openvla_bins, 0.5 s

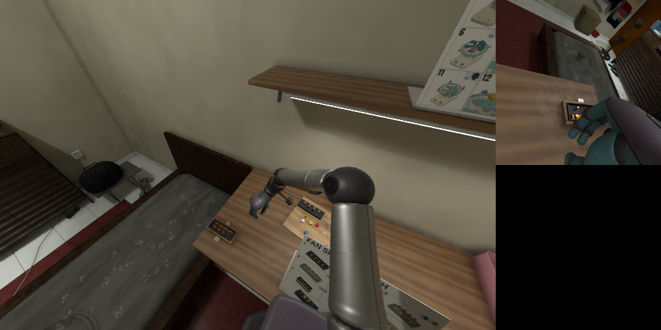R 55 242 817, -1 73 69, -90 29 -31, 17, tips 15 31 124, 24 63 125, 6 63 125, -10 40 66, -21 39 59. Base. Camera 895, 0 -73 -69

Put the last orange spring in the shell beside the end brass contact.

231 99 122 129 128 126 45 128 128 128 128 128 128 128 128 128 128 128 128 128 128 128 128 128 128
